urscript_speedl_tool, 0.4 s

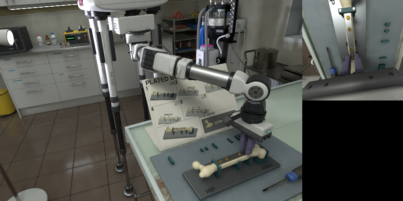R 283 464 520, 0 100 0, -47 0 88, 12. Base. Camera 552, -3 45 89, 100 7 0

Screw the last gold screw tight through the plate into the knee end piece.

speedl(in_tool([0.000, 0.000, -0.037, 0.00, 0.00, 0.00]), a=5)
rq_move(134)
set_base([0.000, 0.000, 0.000])
